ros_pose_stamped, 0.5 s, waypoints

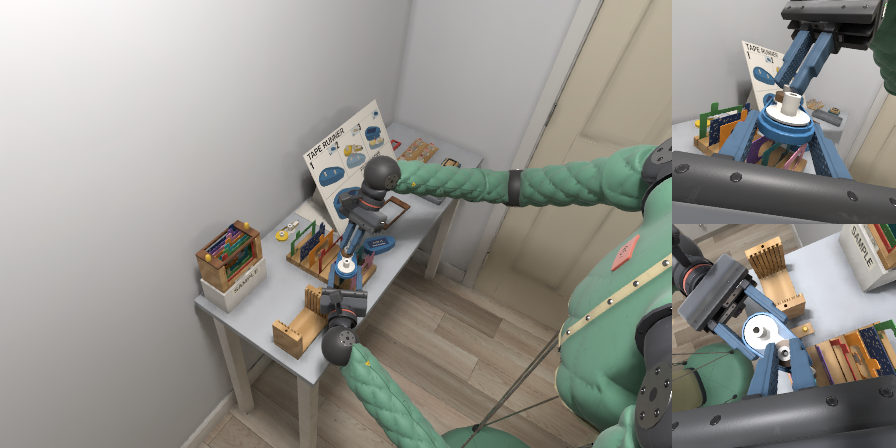R 662 -88 219, 13 48 -87, 97 -26 0, 14. L 645 -52 172, 41 -91 5, -91 -41 0, 56. Camera 373 588 1048, 30 -63 -71, -88 -47 4
right_pose: {position: {x: 0.6622, y: -0.0884, z: 0.2186}, orientation: {x: -0.766, y: -0.588, z: -0.206, w: 0.156}}
right_gripper: {position: 0.0144}
left_pose: {position: {x: 0.6450, y: -0.0516, z: 0.1725}, orientation: {x: 0.578, y: -0.373, z: 0.610, w: 0.393}}
left_gripper: {position: 0.0560}

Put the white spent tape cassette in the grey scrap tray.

right_pose: {position: {x: 0.6594, y: -0.1343, z: 0.2685}, orientation: {x: -0.826, y: -0.500, z: -0.222, w: 0.134}}
right_gripper: {position: 0.0004}
left_gripper: {position: 0.0464}
